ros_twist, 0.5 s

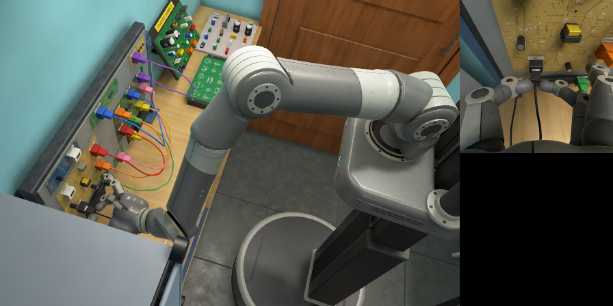R 715 317 982, 87 -4 -50, -4 -100 1, 10, tips 0 -19 158, 30 96 176, 0 15 160, -30 96 176. Base. Camera 342 651 1946, 8 -56 -83, -95 -31 11

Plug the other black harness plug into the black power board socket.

twist: {linear: {x: 0.008, y: -0.005, z: 0.002}, angular: {x: 0.00, y: 0.00, z: 0.00}}
gripper: {position: 0.000}
thumb: {thumb_x: 0.000, thumb_y: 0.000, thumb_z: 0.000}
index: {index_x: 0.000, index_y: 0.000, index_z: 0.000}
middle: {middle_x: 0.000, middle_y: 0.000, middle_z: 0.000}
ring: {ring_x: 0.000, ring_y: 0.000, ring_z: 0.000}
cmd_vel: {linear: {x: 0.000, y: 0.000}, angular: {z: 0.002}}
